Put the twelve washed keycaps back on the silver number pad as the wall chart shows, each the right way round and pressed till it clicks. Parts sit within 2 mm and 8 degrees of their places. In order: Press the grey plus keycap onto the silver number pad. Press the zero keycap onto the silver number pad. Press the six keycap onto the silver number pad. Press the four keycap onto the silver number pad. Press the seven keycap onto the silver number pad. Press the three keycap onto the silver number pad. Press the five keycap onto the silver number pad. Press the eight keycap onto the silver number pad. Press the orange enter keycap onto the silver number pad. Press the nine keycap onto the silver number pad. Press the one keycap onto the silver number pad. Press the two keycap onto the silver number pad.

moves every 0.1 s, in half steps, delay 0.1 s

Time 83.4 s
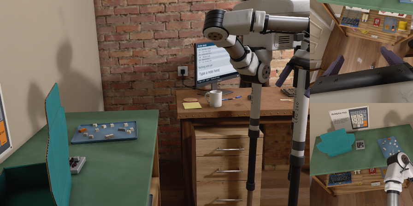C517 R605565480442580485465492593110e556512522

hold
B503502500
B511507500
B522515500
B533523500
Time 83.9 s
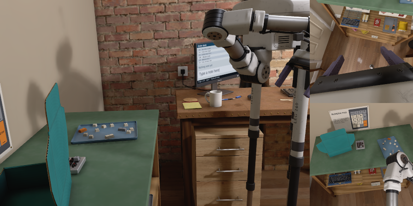C517 R603564478442580485465492593110e555512520

B542529500
B549533500
B554537500
B556539500
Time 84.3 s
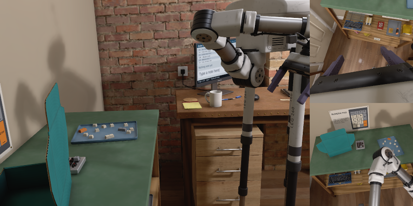C517 R590565461442580485465492593110e543512506

B556539501
B553536501
B549532500
B542528500
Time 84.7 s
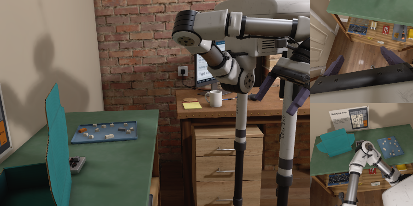C517 R574565440442580485465492593110e526512484

B532522500
B521515500
B510507500
hold
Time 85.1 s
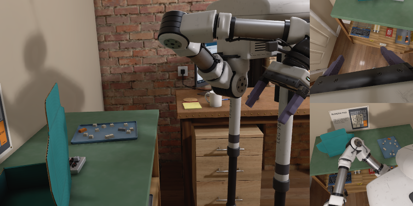C517 R564565428442580486465492593110e516512471

hold
hold
hold
hold
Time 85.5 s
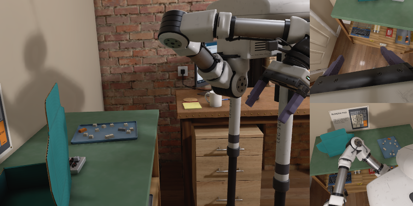C517 R565565429442580485465492593110e515512470

R487500502
R472500507
R443502512
R418502519
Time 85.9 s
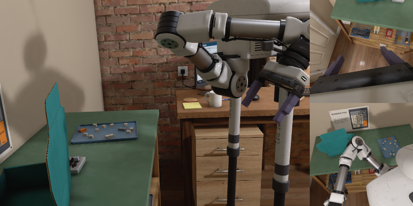C517 R561565429442580485465492593110e513512472

R392502529500502500500e420528583
R375502540500504500500e413538601
R368504548500508500500
R367502557498514501500e439514642
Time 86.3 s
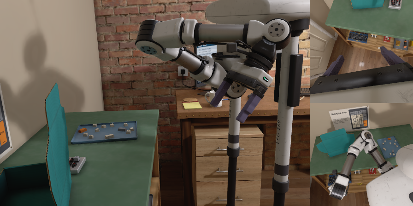C517 R539565436442580486466492594110e498518488

R372502566498516501500e457508651
R375502573498518501500e466522647
R380504579499520498500e484518652
R384504586500520500500e501512655
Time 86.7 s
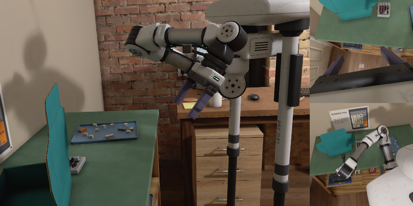C517 R514566449441581491477493597110e488522516

R391502596499520503500e511520652
R398502602498520501500e529516653
R403504608498520501500e542518648
R408502615499520503500
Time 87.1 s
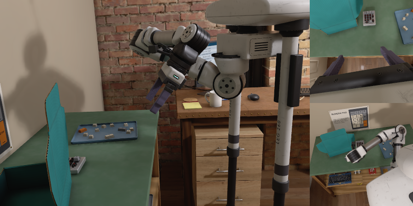C517 R492567469441581499490495599110e490526548

R417502619497520504500e565524635
R422504624497520504500e580520626
R431504628497520504500
R437504632499520503500e584542606
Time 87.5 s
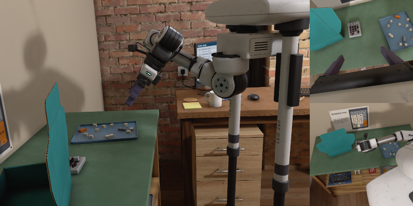C517 R476567493440580505504496600110e502530575

R441502632497520504500e604520597
R447502636498520505500e607520584
R455502639498520505500e602534573
R460504639498518505500
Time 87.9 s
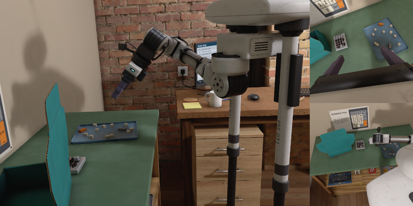C517 R465568520439578512517498598110e522537596

R464504633499516503500
R472504622499512503500
R478502602499508503500
R483502581
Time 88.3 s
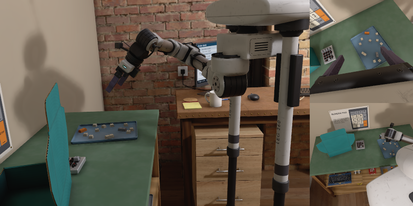C517 R458568545439577517527500596110e539546607

R488502554
R493502532
R496500515
hold
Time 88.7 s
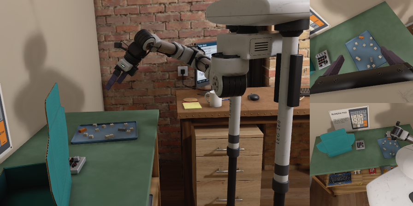C517 R456568555438577517528500596110e547551610

hold
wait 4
R504500509
R509502520499504498500
R515512535496512495500
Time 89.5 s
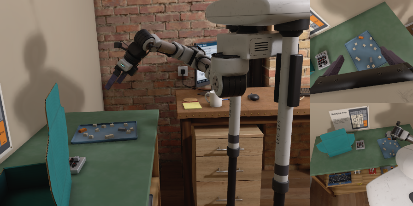C517 R456568556438577518528500596110e548552610

R517526541489524492500
R514542533482542486500
R509554518479556484500
R503560507481564483500e457466485
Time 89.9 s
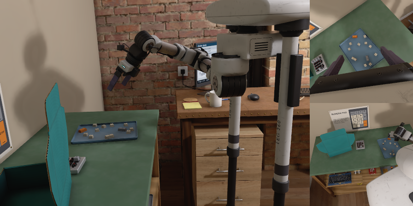C517 R459573563446581521543505590110e551553611

R502562504482568482460e457446480
R504558503488570484460e459428475
R505560502491572486460e449452473
R505558502497572488500e442470472
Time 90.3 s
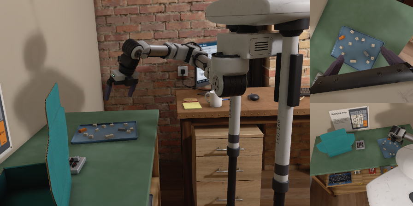C517 R459585564468590531579507560109e543544607

R504560500500572491460e440468467
R504558500505572493461e438470463
R504556500510572493500
R505554497513566494500
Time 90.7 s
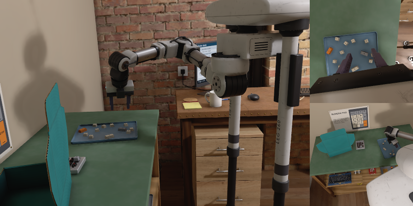C517 R461598565493591540599502514051e531538601

R504550498514558498500e442504468
R504548498513544498500e457492470
R502546499511532499500e466496476
R501538497506518499500
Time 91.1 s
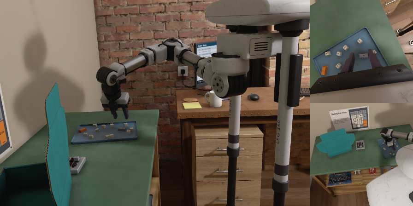C517 R461608565514587547596499473041e519538594

R502528499
R500512500
R500504500
hold
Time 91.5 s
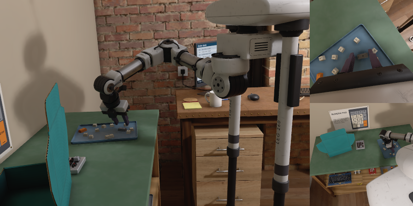C517 R462614564518586548594500465041e516540593

R500500500
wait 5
R501500502
hold
hold
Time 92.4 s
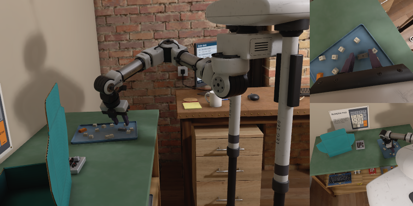C517 R462614565518586548594500466041e516540593

hold
R500506500
R501512502
R501516502
R502516499499500503500
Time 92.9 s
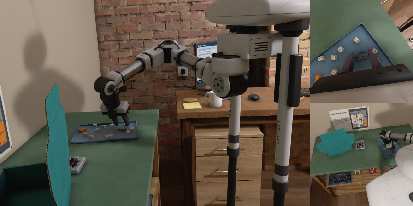C517 R462615565518586548594500466041e516540593

R502514499
R500510500500500500500
hold
hold
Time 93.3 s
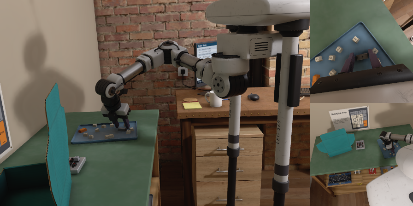C517 R462618565517586548594500466041e516541593

hold
R500500500500500500460
hold
hold
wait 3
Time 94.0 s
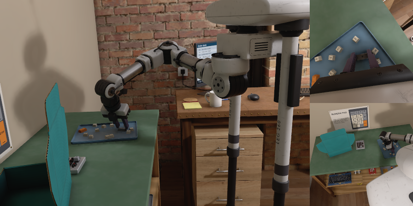C517 R462618565517586548594500466033e516542593

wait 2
R500488500
R499474498500498500500
R495450489494490496500
R488436479489480490500
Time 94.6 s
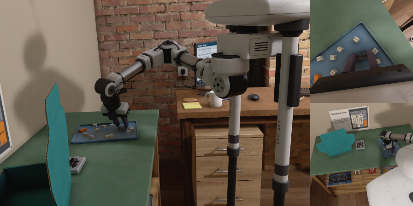C517 R462616565517586548594500466032e516540593

R478438468479462484500
R471452458472446478500
R468468456468438475500
R467478454467436478500
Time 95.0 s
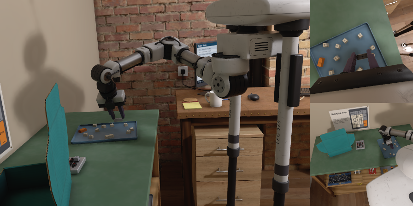C517 R458604559515590540599487490032e516536592

R468486451466434481500
R467490449467432482500
R466494448469430486500e481506487
R466496448468430489500e480504485
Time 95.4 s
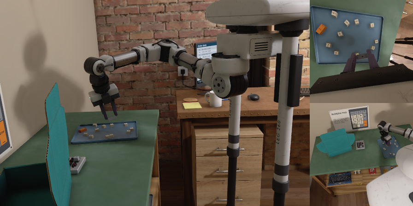C517 R451600549514596526589477539032e513540590

R468498447470430492500
R467500445469430495500
R469502444470428497500
R469500444471428499500
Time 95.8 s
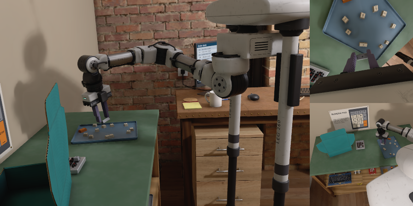C517 R444600538511599511558485580032e508543587

R471502443472428502500
R471502443472430507500
R471502445471430509500
R471500445472430511500
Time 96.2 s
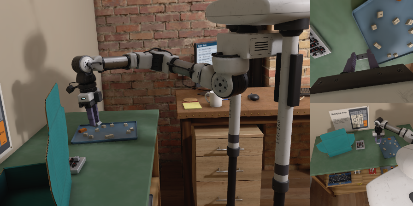C517 R438600527508600496512503599032e503550584

R472498442473428513500
R473498444475428517500
R475500443474430519500
R476500445475432521500
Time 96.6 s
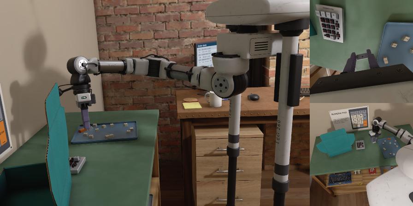C517 R432599516505598481462520590032e499557581

R476502445476432525500
R475502448475432527500
R477504447477432531500
R478506449477434531500
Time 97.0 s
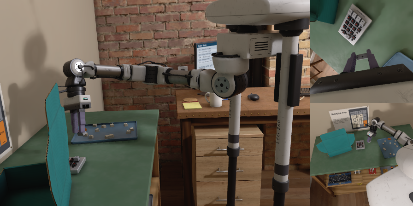C517 R427599505502594466422522558032e496564577

R477510447480440532500
R475516448482446531500
R476526449485458525500
R479534457491472518500
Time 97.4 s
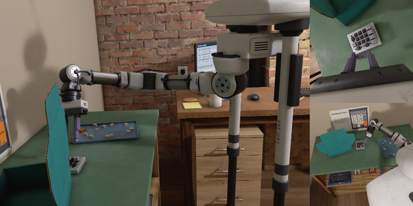C517 R423601494499588453402508518032e493571573

R485532469495486509500
R493524486
R498514496
hold
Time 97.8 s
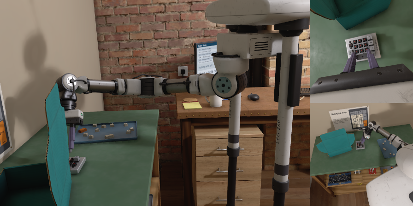C517 R419607488498586449400501504032e491576569

hold
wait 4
R495500498
R490500498
R490502498
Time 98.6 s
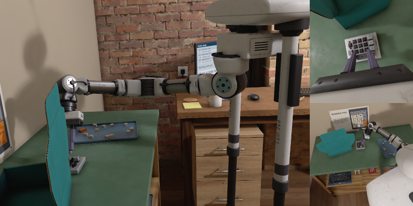C517 R419608488498586449400501505032e491576569

R491504500
hold
hold
hold
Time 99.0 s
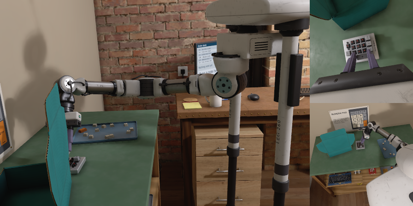C517 R417608487498586449400501505032e490576567

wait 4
R500504500499502503500
R498510501
R498514501
R500512500
